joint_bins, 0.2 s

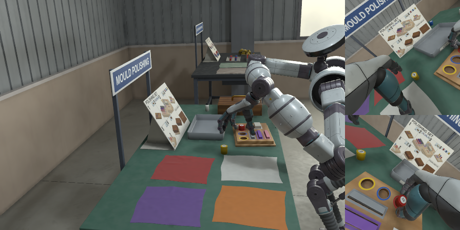R joints 134 0 -93 112 60 -88 96, 547 299 54, 0 0 -100, 95 31 0, 45, tips 21 25 153, 30 90 155, 6 90 155. L joints 17 63 59 121 77 -98 7, 490 610 146, 0 0 -100, -100 0 0, 119, tips 21 14 152, 30 -130 154, 6 -130 154. Torso joints 292. Base. Camera 111 2077 733, 41 -85 -31, -91 -42 -6

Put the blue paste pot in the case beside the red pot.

128 128 129 128 129 128 128 94 128 128 128 128 128 128 128 129 128 128 128 128 128 128 128 128 255 128 128 128 128 128 128 128 128 128 128 128 128 128
